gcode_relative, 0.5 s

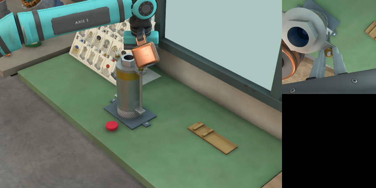R 833 -239 1035, 0 0 -100, 79 -61 0, 16. Camera 85 -1229 1779, 50 66 -57, 80 -60 0

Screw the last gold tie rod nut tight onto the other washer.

G91 G1 X-0.3 Y0.5 Z0.6 A-0.1 B0.1 C-40.9 S10.2
